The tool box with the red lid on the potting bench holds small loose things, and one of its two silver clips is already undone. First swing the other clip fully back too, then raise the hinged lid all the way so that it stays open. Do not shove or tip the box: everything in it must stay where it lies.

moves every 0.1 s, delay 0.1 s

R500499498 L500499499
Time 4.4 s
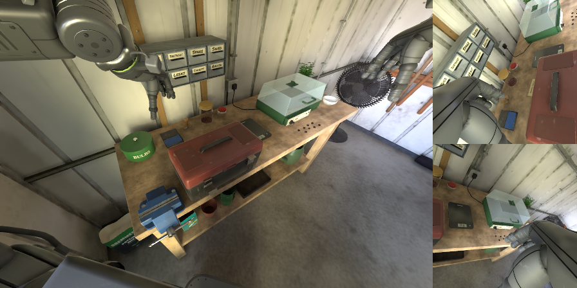C545 R577532324500600500523500597081t513490603i518589604m503590605r489590602l476588586e602496232 L464552338500600500477500403081t513510603i518411604m503410605r489410602l476412586e394505275

R504503493 L501502500
R510507485501498500500 L502507502500499500500
R519516473502496500500 L503514505500498500500
R528525461503494501500 L505520508500497500500
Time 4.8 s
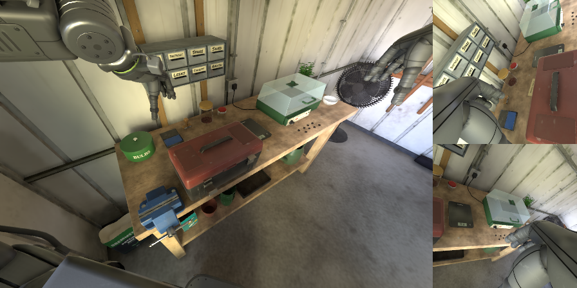C545 R579533322500600500522500598081t513490603i518589604m503590605r489590602l476588586e603497230 L465553339500600500478500402081t513510603i518411604m503410605r489410602l476412586e395505275

R534534454504492501500 L507524510501496500500
R535541451505491502500 L508526511501496500500
R532547455506489502500 L508527512501496500500
R526554462506488501500 L507528512500496500500
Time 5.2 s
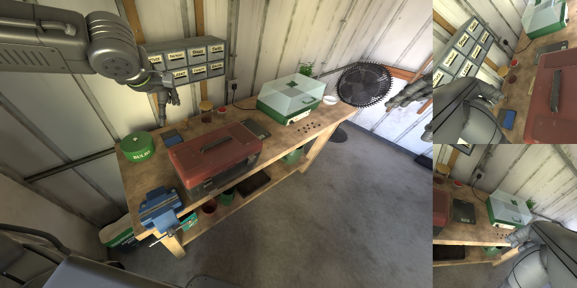C545 R589544308499600506514495599081t513490603i518589604m503590605r489590602l476588586e615512217 L467561343500600500482500402081t513510603i518411604m503410605r489410602l476412586e398504279

R515560475507486501500 L506528512500496500500
R503565489507484501500e513634507 L505529512500496500500
R492567503508483501500e499602504 L504529512500496500500e512505520
R484566514507484501500e493559497 L503529512500495500500e509512523
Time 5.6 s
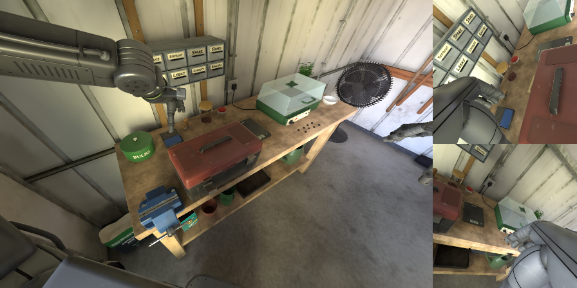C545 R594563301495599514498486599081t513490603i518589604m503590605r489590602l476588586e626553212 L469570347500600500486500401081t513510603i518411604m503410605r489410602l476412586e402504285

R476560523507486501500e496526499 L503529510501495499500e508515524
R469554530507487501500e501501508 L503529509501495499500e508516524
R467550535507487502500e500509522 L504529509501495500500e507518524
R466547539507488502500 L504530510500495500500e508519524
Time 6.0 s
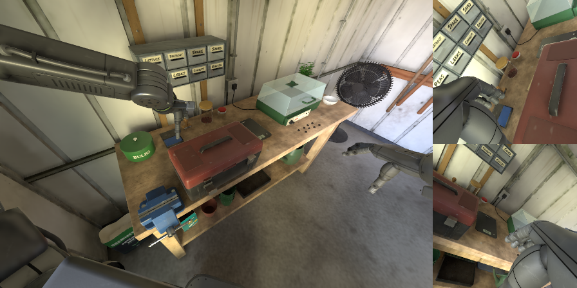C545 R587583309491598520482479596081t513490603i518589604m503590605r489590602l476588586e625568212 L470580350500600500492500400081t513510603i518411604m503410605r489410602l476412586e405508292

R464545542507488502500 L505530510500495500500
R460543544507488502500 L504530509500495500500
R457541544507488501500 L504530508501495500500
R456539543507489501500 L503530507501494499500
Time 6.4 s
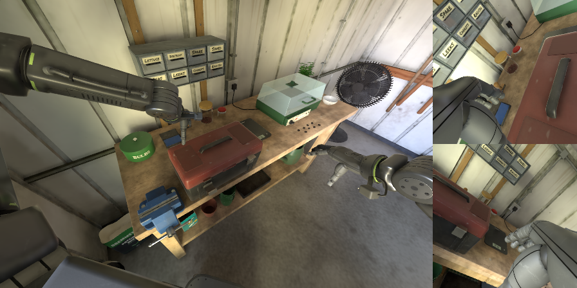C545 R576597322486596526470471591081t513490603i518589604m503590605r489590602l476588586e622581224 L472590354500600500497500400081t513510603i518411604m503410605r489410602l476412586e408513299

R456538543507489501500 L502531506501494499500
R457538543507489501500 L502531505500494499500
R457539542507488501500 L502531504500494500500
R456540541507487501500 L502531504500494500500
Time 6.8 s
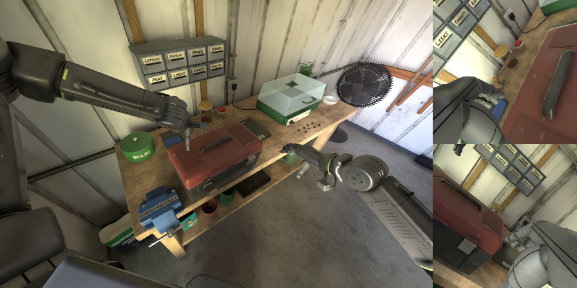C545 R562610337481593530459464584081t513490603i518589604m503590605r489590602l476588586e612596238 L473600356500600500504500400081t513510603i518411604m503410605r489410602l476412586e413517305

R459539536507488501500 L502529502500494500500
R464535529507489501500 L501525501500495500500
R471529521506491501500 L500520500500496500500
R478522514505492501500 L500515499501497500500
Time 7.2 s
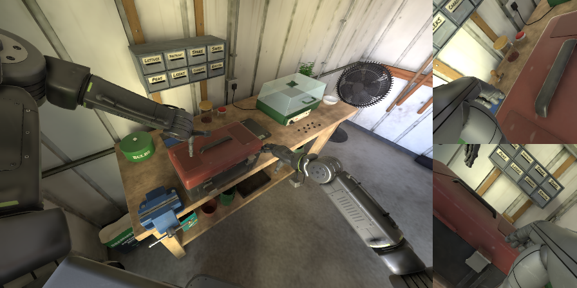C545 R549622348475591534449458575081t513490603i518589604m503590605r489590602l476588586e602604248 L474609357500600500510500401081t513510603i518411604m503410605r489410602l476412586e417521309

R486515508504494501500 L500510499501497500500
R493508504
hold
hold
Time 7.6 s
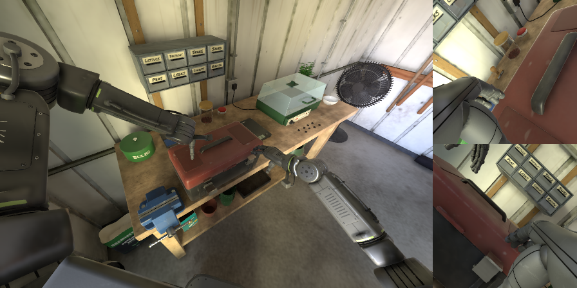C545 R544627351472589536445455570081t513490603i518589604m503590605r489590602l476588586e598606251 L474613357500600501513501401081t513510603i518411604m503410605r489410602l476412586e419524311

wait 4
R499499498 L500498498
R499498497
hold
R500499498
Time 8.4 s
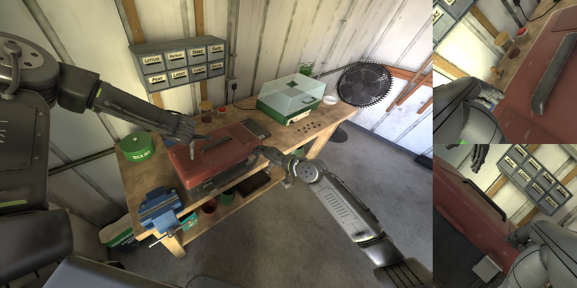C545 R544627351472589536445454570081t513490603i518589604m503590605r489590602l476588586e597606251 L474612357500600501513501401081t513510603i518411604m503410605r489410602l476412586e419524311

hold
hold
hold
R499507500 L500509498
R499515502 L500518498
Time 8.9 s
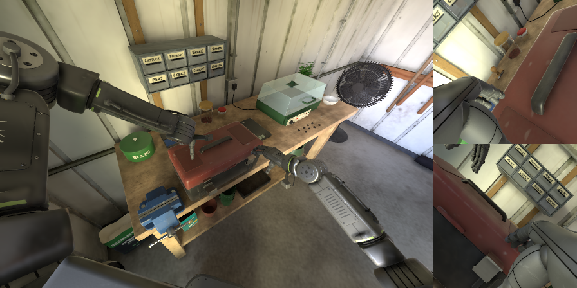C545 R544627351472589536445454570081t513490603i518589604m503590605r489590602l476588586e597606251 L474612357500600501513501401081t513510603i518411604m503410605r489410602l476412586e419524311

R498521503 L500524498
R497521504 L500524499
R498518502 L500521499
R499515500 L500517499
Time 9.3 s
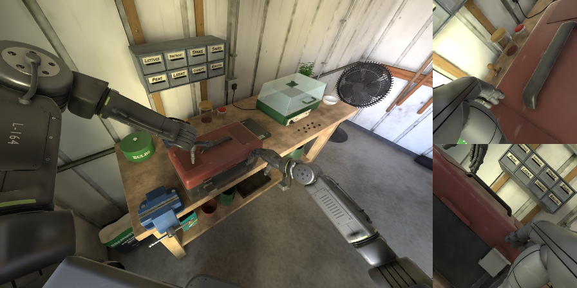C545 R544633353472589536445454570081t513490603i518589604m503590605r489590602l476588586e596607252 L474619357500600501513501401081t513510603i518411604m503410605r489410602l476412586e421527313

R502514495 L500512498
R504516492 L500510498
R506517489
R507518489
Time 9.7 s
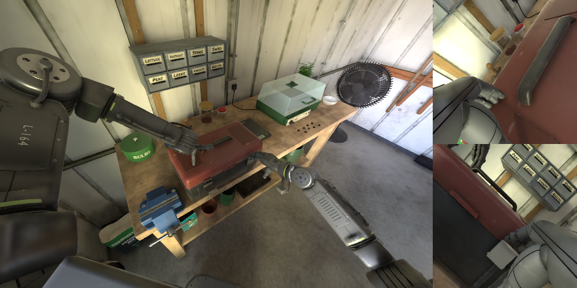C545 R544638352472589536445454569081t513490603i518591603m503593604r489590602l476588586e595608252 L474622358500600502513502401081t512510603i518411604m503409604r489410602l476412586e422530316

R507518489m500495501 Lm501502502
R507518490i500493503m501490502r500496501
R506515492i500492503m501487503r500495502
R503511495i500493503m500486504r500496501 Lm501503502
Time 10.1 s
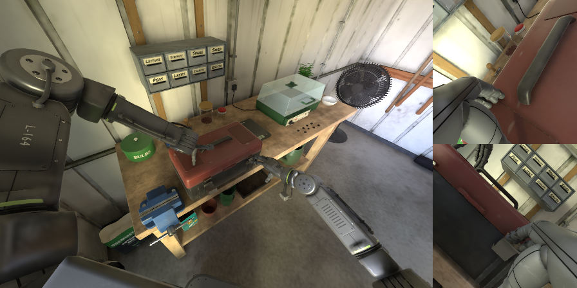C545 R547641349471587539445451568081t513490603i518590604m504596602r489590602l476588586e596610248 L474622359500600502514502401081t512509604i518411604m502408604r489410602l476412586e422531318

R502501498m500487504r500499500 Lt501502499m502504502
R500490500i500501500m499494503r500501500 Lt502502499m502505502
R497480505
R493477510i500503499m500504500 Lm502504502
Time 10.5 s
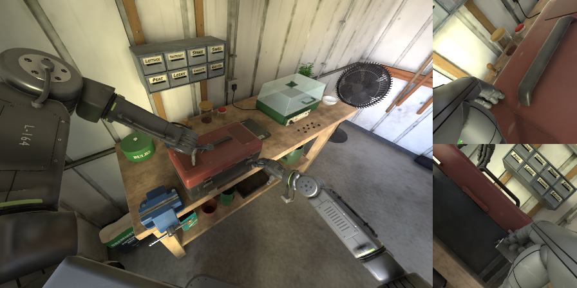C545 R547641347471589537445453569081t513490603i518587605m503583607r489590602l476588586e597609246 L474622358499600503514503401081t512512603i518411604m503410605r489410602l476412586e422530316

R490481515m500506499
R488488518 L499509499
R489496517m500503499 Lt502499501m502503503
R490502515m500502499
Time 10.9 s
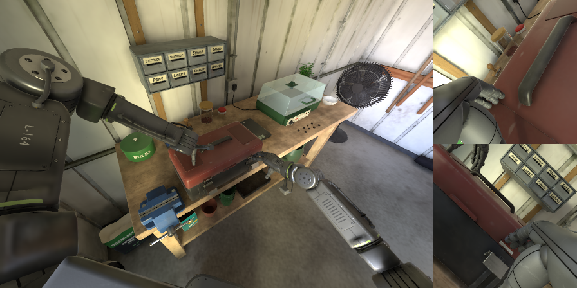C545 R545635352472589536445454570081t513489603i518589604m503588606r489590602l476588586e597608251 L474622358499600503513503401081t512512602i518411604m503410605r489410602l476412586e422530316

R494507510 Lt502498501
R497510505 Lt502497500
R502511497
R505509492 Lt502497501
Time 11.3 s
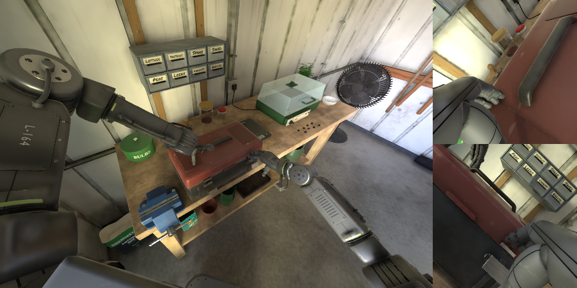C545 R543637355472589536445454570081t513489603i518589604m503590605r489590602l476588586e594608254 L474622358499600504514504401081t513511603i518411604m503410605r489410602l476412586e422531316

R505506492 Lt503496502
Lt502494502
hold
R500501501
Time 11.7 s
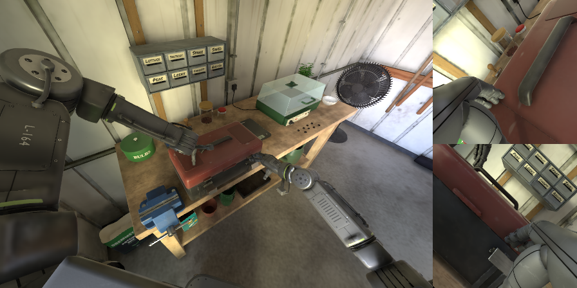C545 R544639352472589536445454569081t513489603i518589604m503590605r489590602l476588586e595609252 L474622358499600504513504401081t513511603i518411604m503410606r489410602l476412586e422531317

Lt502494501m502504501
hold
hold
hold
Lt501495501
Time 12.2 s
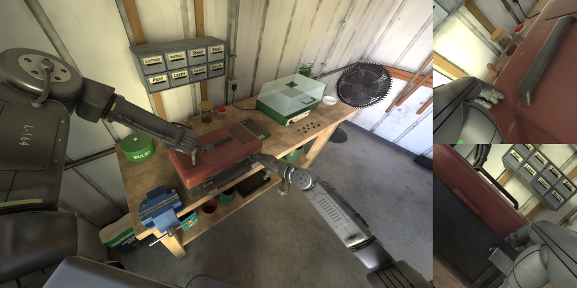C545 R544639352472589536445454570081t513489603i518589604m503590605r489590602l476588586e595609252 L474622358499600503513503401081t513510603i518411604m503409605r489410602l476412586e422530316

Lt501497500m502505502
Rt500501500i500499500m500498500r500499500l500499500 Lm502506502
R501502499t500503501r500497500l500498501
R502504496i500498501m500497501 Lt501496501
R504508494m500498500
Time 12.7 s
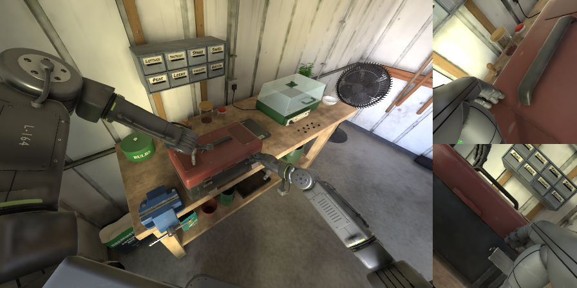C545 R545639352472589536445454570081t513491604i518587605m503589605r489588602l476586586e595609252 L474622358499600503514503401081t513510602i518411604m503409605r489410602l476412586e422530316

R505511492 Lm502506503
R505514492
R505516493
R503515495
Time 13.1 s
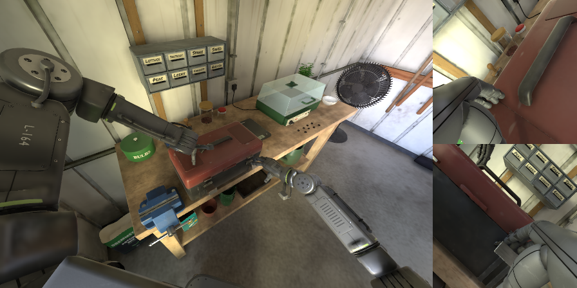C545 R546642349472589536445454569081t513492604i518587605m503587605r489587602l476586587e596609249 L474622358499600503514503401081t513511603i518411604m503410605r489410602l476412586e422530316

R501511498 L499509500
R500502499501499502500 L499502500497502499500m501506502
R498493499503499505500 L498492500497505499500
R491483497506497510500 L494476501497509499500m501507502
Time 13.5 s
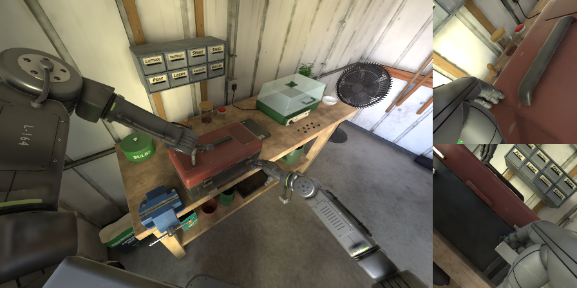C545 R547645348471588537445453569081t513492604i518588605m503588605r489587602l476586587e596610248 L474622358499600503513503401081t513509603i518411604m503410606r489410602l476412586e422530316

R480474494510496515500 L489459502498513500500t499500500
R467469489512495518500 L480446502499515500500t499503500m500498499
R456469487514495520500 L473444502500516500500t499504500m499495498
R448473490514495520500 L464448505500516500500m499495498
